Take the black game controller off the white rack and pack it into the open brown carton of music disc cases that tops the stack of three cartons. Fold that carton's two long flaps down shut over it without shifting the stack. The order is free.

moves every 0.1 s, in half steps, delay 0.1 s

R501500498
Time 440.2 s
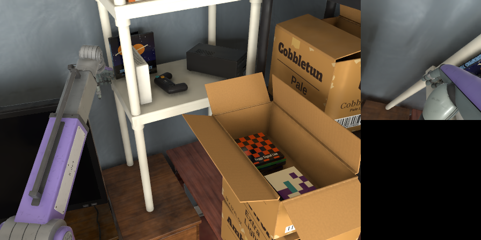C534 R411664553500600500496500600093t515490622i521603619m504605623r487605619l472601598e414622497

R503486484t500504500i500497501m500496500r500496500l500498501
R506466464498502499500t500505500i500496501m500495500r500495500l500497502
R517448440495502496500i500496501m500495500
R529442423491502495500t500504500m500495500r500496500
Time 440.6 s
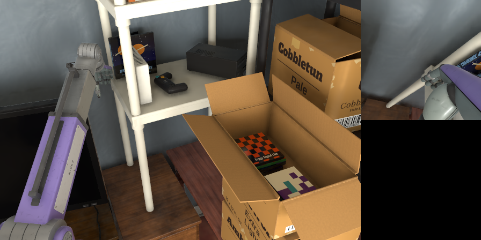C534 R412661550500600499497501600093t515494622i521601620m504602623r488602620l472600599e414620494

R540444412489504495500t500505500m500495500r500495500l500497501
R550448406489504495500m500496500l500497502
R553452405489504495500i500499501l500498501
R550456400487506494500i500496501l500501500
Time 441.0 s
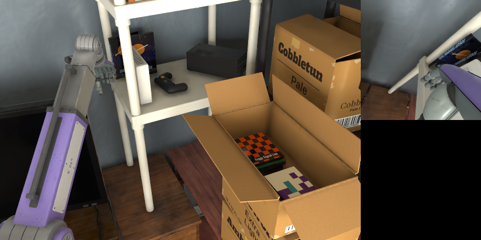C534 R419650533504600493499507600084t515499622i521599620m504596623r488596620l472596601e417610482

R539462395487508494500l500499501
R522470390487510496500i500497501
R504486387486514498500
R492502383487516501500
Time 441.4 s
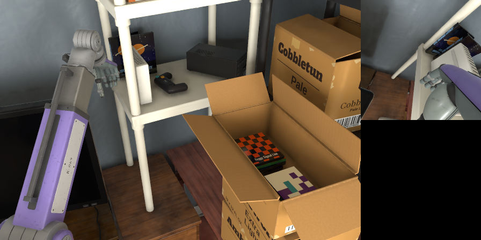C534 R426641510506599485506515599080t515500622i521595621m504595623r488596620l471595602e421603467

R499522387490518505500
R516540394493518510500
R545546409496514513500
R573538421501510513500
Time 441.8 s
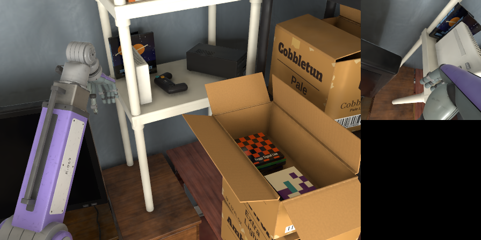C534 R426645491501598479516520597080t515500622i521595622m504595623r488596620l472595602e420607450

R596520440503506511500
R609504461507504510500
R615494490510502509500
R614490516510502507500
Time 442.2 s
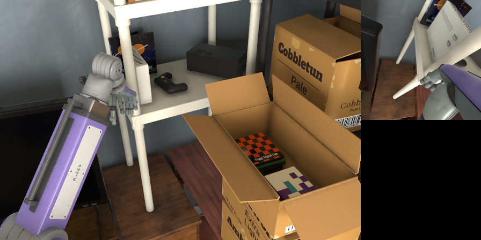C534 R446650478491598483519518597080t515500622i521595622m504595623r488596620l472595602e436612439

R604488545510500507500
R591488566510500507500
R578490583511500505500
R567490592511500505500
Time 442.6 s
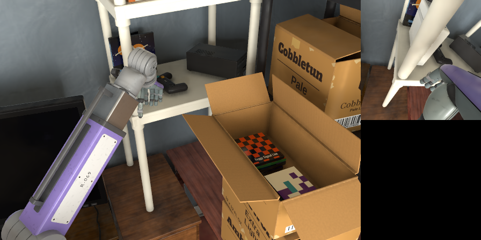C534 R466647489485598490518513598080t515500622i521595622m504595623r488596620l471595602e457609444

R559492598512500503500
R556492602510500503500
R552492602510500503500
R549494606510500503500
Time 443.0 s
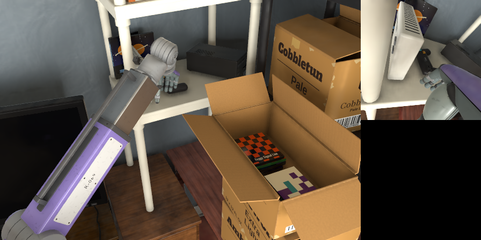C534 R479645509482598496517507598080t515500622i521595622m504595623r488596620l471595602e471607459

R543494604510500503500
R537494602510500501500
R530496590508500500500
R521496571506500500500
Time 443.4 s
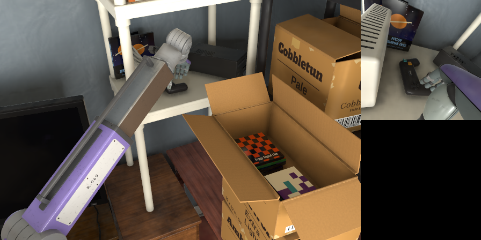C534 R488644530479598502517502599080t515500622i521595622m504595623r488596620l471595602e482606477

R511498543
hold
R499500502
hold
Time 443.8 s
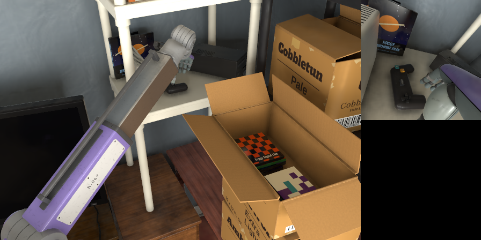C534 R490644538479598503517500599080t515500622i521595622m504595623r488596620l471595602e486605486

hold
R499500498
hold
R499500496
R498500493
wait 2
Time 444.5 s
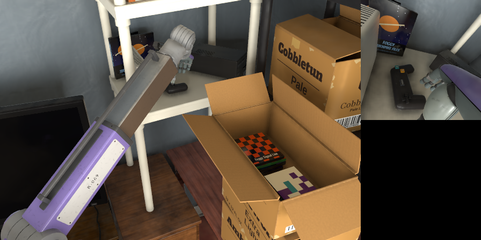C534 R490644538480598503517500599080t515500622i521595622m504595623r488596620l471595602e485605485

R501500498
hold
R501502498t500501500i500498500m500498500r500499500l501498501
R503512503501490496500t500504500i500495501m500495500r500496500l501496502
R508522509502480492500t500504500i500497501m500495500r500496500
R511532513501472488500t500504500i500496501m500495500r500496500l500496502
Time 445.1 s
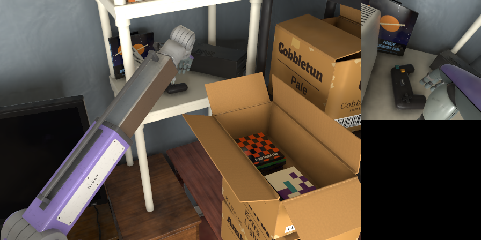C534 R490644539480598503515500599077t515501622i521592622m504593623r488594620l472593603e486606486

R512538516502468486500t500504500i500497501m500496500r500496500
R510542515500466485500
R510542515502466486500t500499500m500499500
R509540513502466486500t500506500i500496500m500498500r500499500
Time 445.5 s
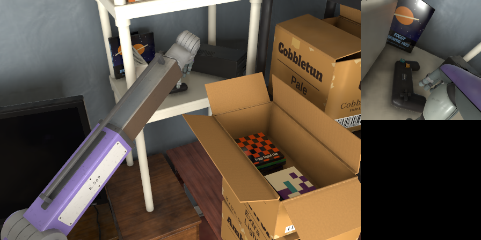C534 R493652542489599501493499600067t515506622i521588623m504588623r488589620l472589604e490612491

R509540511502468486500t500500499i500499500r500499500l500499500
R506532508501474488500t500503500i500497500m500495500r500496500l500496501
R505524506500482492500t500504500i500496500m500495500r500496500l500497501
R502512501t500508500m500495500r500496500l500495502
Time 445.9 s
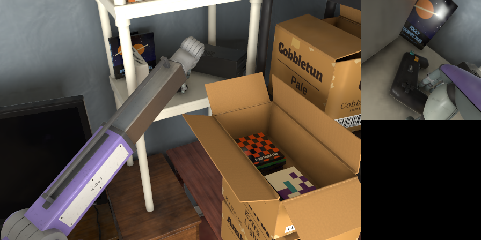C534 R494659545497600500473499596063t515508622i521586623m504586623r488588620l472588605e493617495

Rt500503500i500496500m500496500r500495500l500499500
R499500496500500500500t500502500i500497500m500497500r500495500l500497501
Rt500501500i500496500m500496500r500495500l500496501
Rt500502500i500496500m500495500r500495500
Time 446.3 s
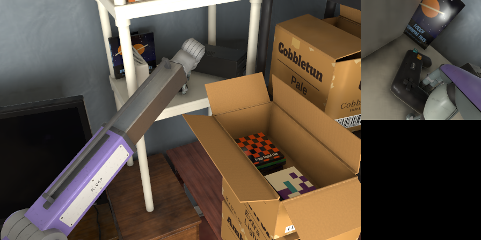C534 R495661546500600500467500595052t515513622i521581623m504580623r488581620l472584606e493619496

Rt500503500i500496500m500495500r500495500l501495501
Rt500503500i500495500m500495500r500495500l501495501
Rt500503500i500494500m500495500r500495500l500495501
Rt500503500i500494500m500495500r500494500l500495501
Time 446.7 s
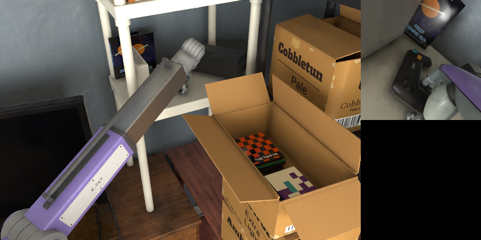C534 R495661545500600500467500595045t515516622i521576623m504575623r488576620l472578607e493619496

Rt500504500i500494500m500495500r500494500l500495500
Rt500501500i500494500m500494500r500494500
Rt500502500i500498500m500499500r500494500l500497500
Rt501516496i500492498m500497498l500495500
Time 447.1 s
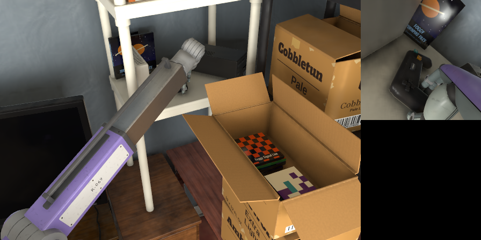C534 R495661545500600500467500595037t515517622i521570623m504570623r488569620l473572608e493618496

Rt502530491i500487497m500495497r500497499
Rt503536487i500483495m500492496r500494498
Rt502534488m500491497r500493498
Rt502534488i499481495m500490497l500498500
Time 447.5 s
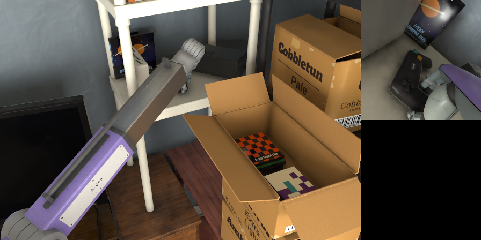C534 R495661545500600500467500595034t516519622i521569623m504569622r487567620l472566608e493619496

hold
Rr501493498
hold
hold
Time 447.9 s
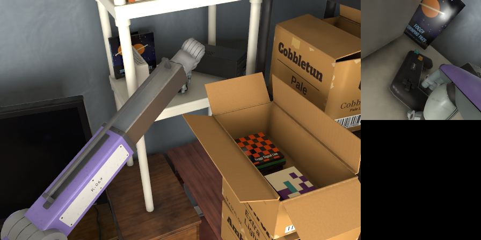C534 R495661545500600500467500595034t516519622i521569623m504568622r487567620l472565608e493619496

R500484494
R502462486502504501500
R506440466504508501500
R508428444505514504500t500534488i500480495r500496499
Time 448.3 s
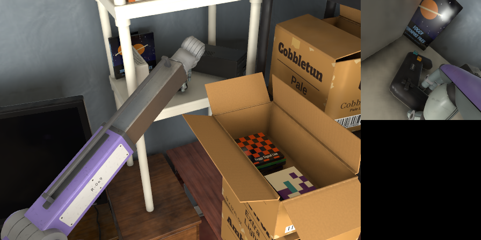C534 R495658545500600500468500595034t517520622i521569623m504568623r487566619l472564608e493616495

R512424422507516504500
R514432408507520504500
R516438401507520506500
R517442399507520506500
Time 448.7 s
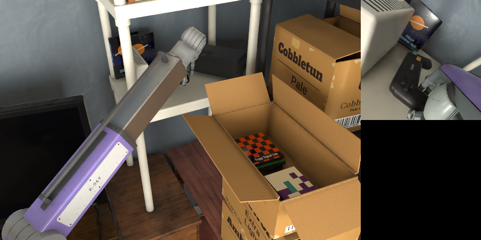C534 R497645533499600504477496597034t516520622i521569623m504568623r487567620l472564608e493605480

R518444395507520506500
R518448395505522504500
R520448395505522504500
R522448396505522506500
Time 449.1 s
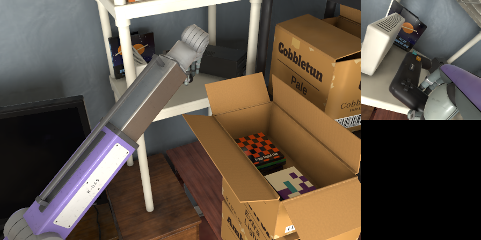C534 R501633511496599509494490599034t516520622i521569623m504568623r487567620l472564608e492598459

R526452395505522506500
R533458393503522505500
R543464396503522505500
R552470399503524505500
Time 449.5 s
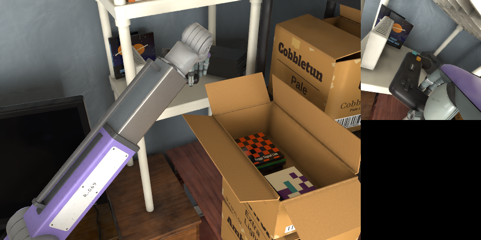C534 R505624493495599513508487599034t516520622i521569623m504568623r487567620l472564608e493591439

R560478401503524503500
R568486403501524504500
R571494404499524504500
R575500407497524503500
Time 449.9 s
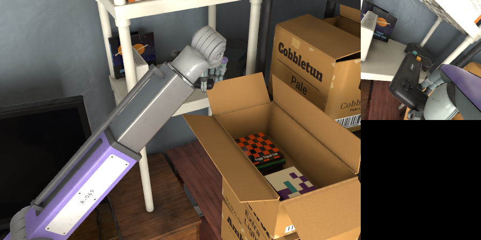C534 R516618473495599516524486596034t516520622i521569623m504568623r487567620l472564608e499588421

R574514411495526503500
R574530417493526502500
R574548426491526502500
R570560431488526499500
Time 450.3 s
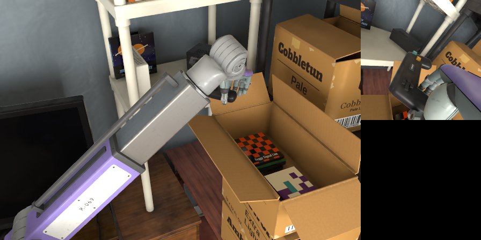C534 R532620453495599514543489590034t516520622i521569623m504568623r487567620l472564608e507589408

R568570436486528498500
R565576442486528498500t500534488m501491498r501494498
R558584458488526499500
R551590475488524497500
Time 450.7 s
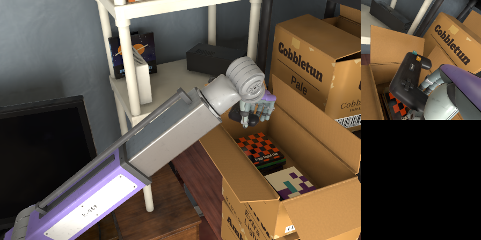C534 R546634440497600506559497580034t516520622i521569623m504569623r487568620l472564608e514599402

R536584490491518495500
R521570498495512496500
R508544500499506498500
R500520500
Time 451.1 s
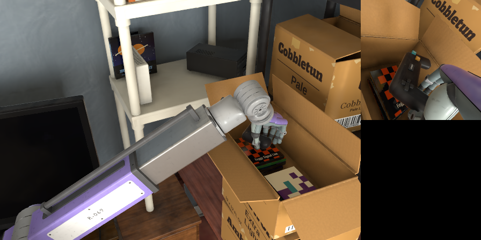C534 R555650437499600500569500572034t515520622i521569623m505569623r487568620l472564608e517612404

hold
hold
hold
R495524496
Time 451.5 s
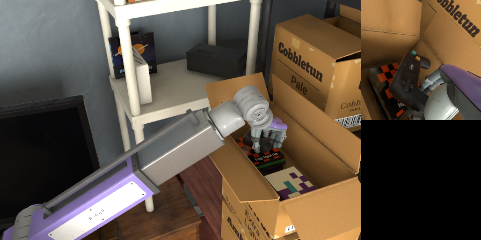C534 R555652437500600500570500571034t515520622i521569623m505569623r487568620l472564608e517614404

R491546495
R489552495
R491542495
R493534496
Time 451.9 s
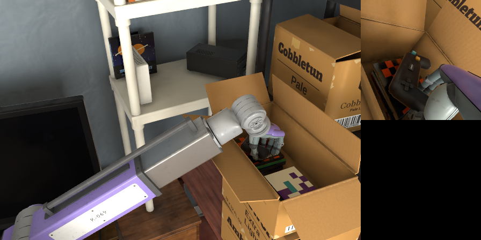C534 R554660437500600500570500571034t515520622i521569623m505569623r487568620l472564608e515620404

R495524496t500526493i499485497m500493498r501495499
R497514495t500509498i500495499m500497499r500498500
Rt500499500i500501500m500501500r500501500
Rl500501500
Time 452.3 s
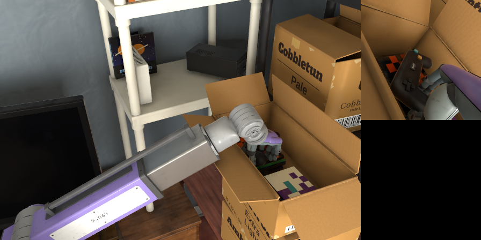C534 R553664437500600500570500571035t515519622i521569623m504569623r487569620l472564608e514625404

Ri500501500m500501500r500501500l500502500
Rt499500500i500501500m500501500r500501500
Rt500498500i500503500m500504500r500503500l500504500
Rt500495500i500507500m500509500r500508500l500508500
Rt500494500i500512500m500513500r500511500l500512499
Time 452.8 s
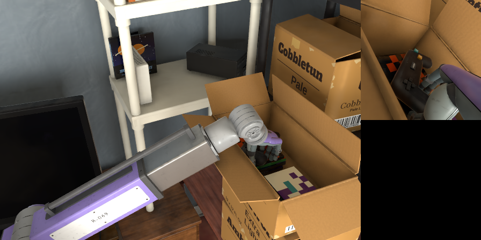C534 R553665437500600500570500571039t515517622i521572623m504571623r487571620l472567608e514625404

Rt500494500m500516500r500510500l501512498
Rt500498500m499514500l500511498
Ri500501500m499510500l500505499
Rt500501500
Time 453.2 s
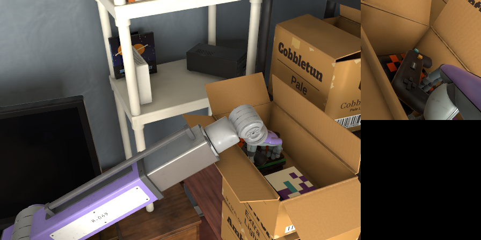C534 R553665437500600500570500571058t515511622i521583623m504585622r487582620l473581606e514625404

Rm500503500l500501500
Rm500501500
Rm500499500
Rm500497501l500501500
Rm500496501
R501488496500502500500m500496501
R504464493501506498500m500495500
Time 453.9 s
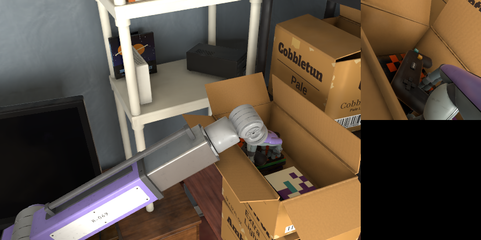C534 R553665437500600500570500571059t515512622i521583623m504589623r487583620l472584606e514625404

R512434489504512495500t500495500i500506500m500502500r501506500l500505498
R520410489505516491500
R530400490507518490500
R535398494508520488500
